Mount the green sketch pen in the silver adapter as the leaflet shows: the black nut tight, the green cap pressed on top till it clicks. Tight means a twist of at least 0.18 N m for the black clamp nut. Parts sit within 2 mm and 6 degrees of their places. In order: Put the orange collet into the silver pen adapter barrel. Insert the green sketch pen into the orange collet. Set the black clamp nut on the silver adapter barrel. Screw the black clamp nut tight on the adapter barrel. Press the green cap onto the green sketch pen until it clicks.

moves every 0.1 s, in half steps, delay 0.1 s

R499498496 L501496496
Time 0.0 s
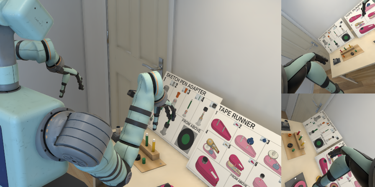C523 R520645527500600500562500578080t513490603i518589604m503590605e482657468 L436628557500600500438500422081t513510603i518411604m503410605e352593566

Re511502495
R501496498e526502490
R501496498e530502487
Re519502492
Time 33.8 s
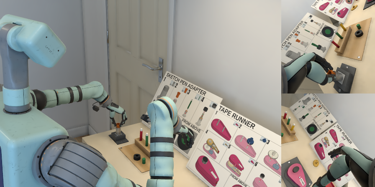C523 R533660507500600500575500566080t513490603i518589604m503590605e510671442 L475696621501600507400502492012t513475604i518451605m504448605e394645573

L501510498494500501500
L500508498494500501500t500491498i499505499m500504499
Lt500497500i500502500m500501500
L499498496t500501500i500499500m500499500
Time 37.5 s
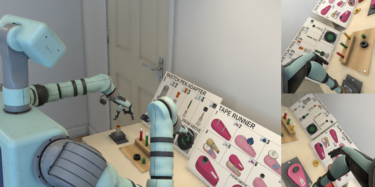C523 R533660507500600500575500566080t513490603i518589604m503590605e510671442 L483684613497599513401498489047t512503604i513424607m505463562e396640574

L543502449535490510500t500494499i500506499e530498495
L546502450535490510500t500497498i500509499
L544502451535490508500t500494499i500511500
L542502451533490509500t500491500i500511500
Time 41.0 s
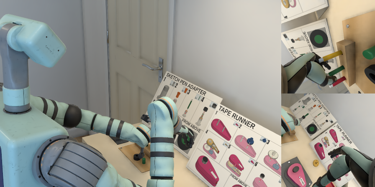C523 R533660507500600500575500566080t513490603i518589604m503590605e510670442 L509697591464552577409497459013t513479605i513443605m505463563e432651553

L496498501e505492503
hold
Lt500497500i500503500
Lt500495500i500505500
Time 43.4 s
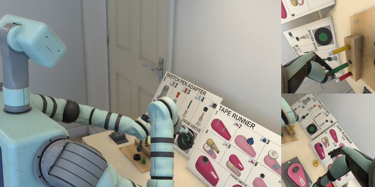C523 R533660507500600500575500566080t513490603i518589604m503590605e510670442 L508689592465553578408497461001t513471605i514452606m505463555e430648557

L433476522504514499500
L416476534502518500500e403478558
L412476547502520500500e396462557
L419478556502518500500e402456546
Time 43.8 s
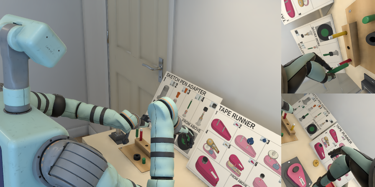C523 R533661507500600500575500566080t513490603i518589604m503590605e510670442 L496683597474552582404498471001t513471605i514452606m505463555e413646568

L429480566502518500500e410452535
L441480573502520500500e420450525
L450484569502518500500e434456515
L459488561502514500500
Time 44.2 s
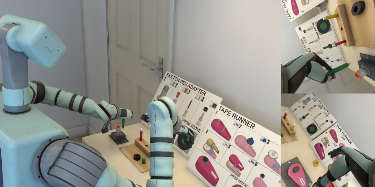C523 R533660507500600500575500566080t513490603i518589604m503590605e510670442 L481679611487550585401499485001t513471605i514452606m505463555e392635576

L472500539502508500500
L484508520500504500500
L494506508
hold
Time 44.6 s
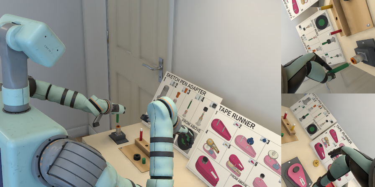C523 R532660507500600500575500566080t513490603i518589604m503590605e510670442 L474680621493550587400500493001t513471605i514452606m505463555e385631577

hold
hold
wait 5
L503496495
hold
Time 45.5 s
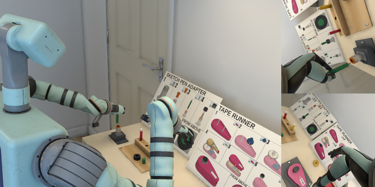C523 R533660507500600500575500566080t513490603i518589604m503590605e510670442 L474680621494550587400500493001t513471605i514452606m505463555e385631577

hold
hold
L501502498499500494500
L501508496496500493500
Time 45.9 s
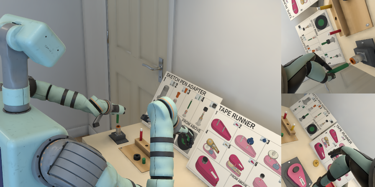C523 R533660507500600500575500566080t513490603i518589604m503590605e510670442 L475680621494550586400500493001t513471605i514452606m505463555e385631577

L501514496497500495500
L501514498
L500510498
L499506496t502491498m500499499
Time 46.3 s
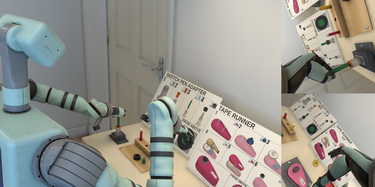C523 R533660507500600500575500566080t513490603i518589604m503590605e510670442 L475684621496552585400504493001t513471605i514452606m505463555e385634576

L499504496
L500504498
hold
hold
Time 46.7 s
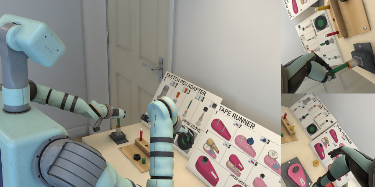C523 R533660507500600500575500566080t513490603i518589604m503590605e510670442 L475685621496551586400504493002t513471605i514452606m505462554e385635576

hold
L499492496502500501500
L499484494504500501500
L499484496
hold
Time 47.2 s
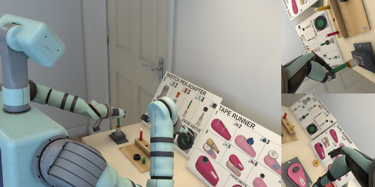C523 R533661507500600500575500566080t513490603i518589604m503590605e510670442 L475684620495550586400503493002t514471605i514452606m505462554e385635576

hold
hold
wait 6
L498500500500500502500
L498502500501500506500
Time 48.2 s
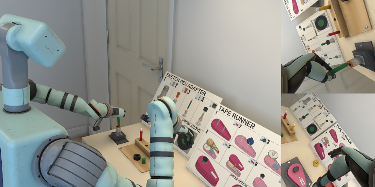C523 R533660507500600500575500566080t513490603i518589604m503590605e510670442 L475683620495550587400503493002t514471605i514452606m505462554e385635576

L498502499
L500504498
L500504498
L500504498
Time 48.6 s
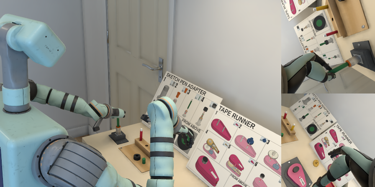C523 R533660507500600500575500566080t513490603i518589604m503590605e510670442 L475685621494549587400501493002t514471605i514452606m505462554e386635576

hold
hold
hold
L499506496
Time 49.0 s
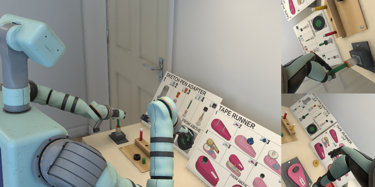C523 R533660507500600500575500566080t513490603i518589604m503590605e510670442 L475686621494549587400501493002t514471605i514452606m505462554e386636576

L499516496
L499522496500500500500
L499524496e510510498
L499522496
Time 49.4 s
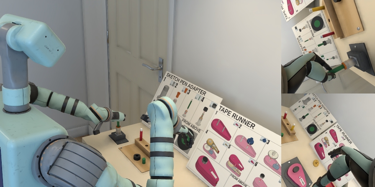C523 R533660507500600500575500566080t513490603i518589604m503590605e510670442 L475689621494549587400501493002t514471605i514452606m505462554e386638575

L500518498t501493498i500507497
L500510498t500498499i500502499
L499500496t500501500i500499500
Lt500501500i500499500
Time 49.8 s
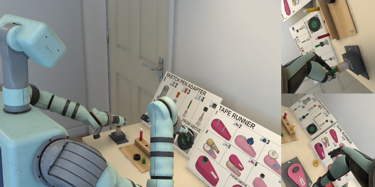C523 R533660507500600500575500566080t513490603i518589604m503590605e510670442 L475694621494549587400501493002t514472605i513451606m505462554e387640575

Lt500502500i500498500
Lt500502500i500498500
Lt500505500i500494500m500500501
Lt500505499i500493499m500502503
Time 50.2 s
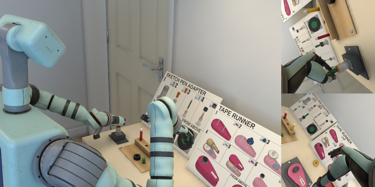C523 R533660507500600500575500566080t513490603i518589604m503590605e510670442 L475694621494549587400501493006t513474605i513449606m505462554e387640575

Lt499503499i499495499m500501503
Lm500502504
L499496496i499500500m500501503
L501488485m500501503
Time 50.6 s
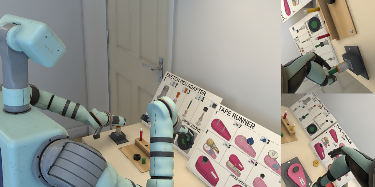C523 R533660507500600500575500566080t513490603i518589604m503590605e510670442 L475694621494549587400501493012t513478604i513443605m505464558e387640575

L504478472t500503500i500497500m500500502
L508466465t500509500i500492500
L514456462t500514500i500487500m500499501
L513460468t500511500m500499501
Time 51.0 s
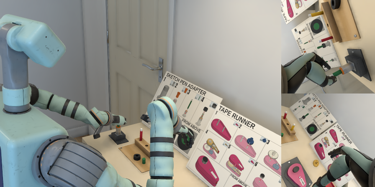C523 R533660507500600500575500566080t513490603i518589604m503590605e510670442 L476690616494550587400501493016t513481604i513440605m505465561e387639575

L509470477m500499502
L506482488
L501492496500500500500
L500496498
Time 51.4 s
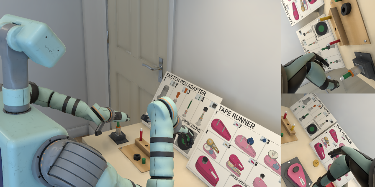C523 R533660507500600500575500566080t513490603i518589604m503590605e510670442 L478684611494549587400501493032t512491604i512430605m505464562e388637576

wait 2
Lt500502500i501497500m500500503
Lt500508501i503491501m499496519
Lt500514500i505485500m499476537
Lt500516499i505485499m499456537
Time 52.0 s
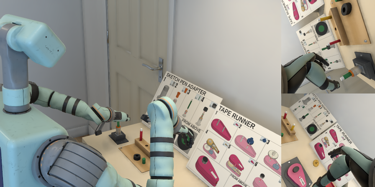C523 R533660507500600500575500566080t513490603i518589604m503590605e510670442 L478684611494550587400501493037t512494605i513426606m505464569e388637576

Li505491498m500456522
Li503496499m502468506
Lm501484500
hold
